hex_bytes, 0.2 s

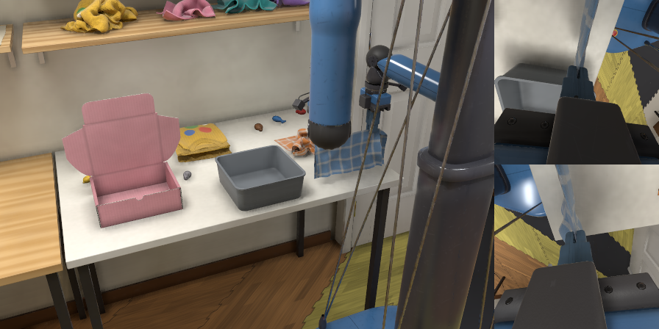R 371 645 1399, 0 100 0, -37 0 93, 2. L 202 645 1332, 0 100 0, 37 0 -93, 3. Base. Camera 1584, -1 48 88, 100 3 0

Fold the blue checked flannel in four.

80F8268B97FE7E481DF0E7F67D68B67F180280EF41800800800
